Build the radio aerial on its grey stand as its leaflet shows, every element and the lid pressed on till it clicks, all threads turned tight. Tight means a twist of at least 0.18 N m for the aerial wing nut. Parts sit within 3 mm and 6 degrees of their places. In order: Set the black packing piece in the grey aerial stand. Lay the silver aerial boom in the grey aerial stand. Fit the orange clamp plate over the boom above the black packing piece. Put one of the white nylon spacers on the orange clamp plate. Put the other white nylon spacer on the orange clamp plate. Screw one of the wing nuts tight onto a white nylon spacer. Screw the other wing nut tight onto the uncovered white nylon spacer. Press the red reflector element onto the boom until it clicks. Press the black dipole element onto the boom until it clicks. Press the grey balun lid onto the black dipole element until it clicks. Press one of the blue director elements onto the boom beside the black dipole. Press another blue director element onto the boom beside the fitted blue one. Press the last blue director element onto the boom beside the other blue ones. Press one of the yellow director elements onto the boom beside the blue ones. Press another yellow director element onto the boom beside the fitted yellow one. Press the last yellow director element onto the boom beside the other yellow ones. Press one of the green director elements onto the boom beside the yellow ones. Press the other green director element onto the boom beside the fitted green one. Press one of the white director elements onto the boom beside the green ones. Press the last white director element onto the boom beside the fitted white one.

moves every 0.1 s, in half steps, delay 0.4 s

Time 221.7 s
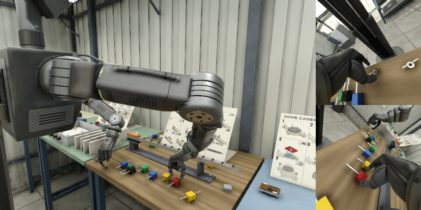C510 R519603422500600500425500566020t513517605i513562605m506536562r492534555l482533550e524515351 L436605457500600500536500593020t513483604i513438605m505463562r492466556l482467550e389526504

Lt500496500i500503500
L496508500i500503500
Lt500496500i500504500
Lt500496500
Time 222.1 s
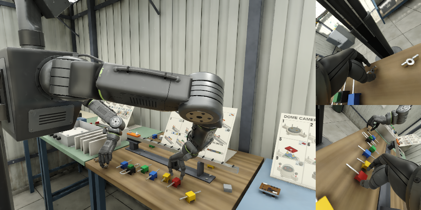C510 R519603422500600500425500566020t513517605i513562605m506536562r492534555l482533550e524515351 L437610456500600500538500593013t513478604i513442605m505464562r492466556l482467550e390529502

Li500504500
Lt499496500i500504500
Lt499496500i500504500
Lt500498499i500502499
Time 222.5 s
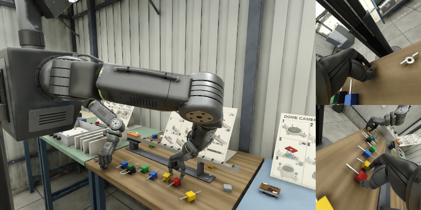C510 R519603422500600500425500566020t513517605i513562605m506536562r492534555l482533550e524515351 L437611456500600500538500593006t513473604i513446605m505463562r492466556l482467550e390530502

Lt501496498i501503498m500500498r500500498l500500498
Lt501494498i501505498m500500497
Lr500500497
Lm500500497l500500498
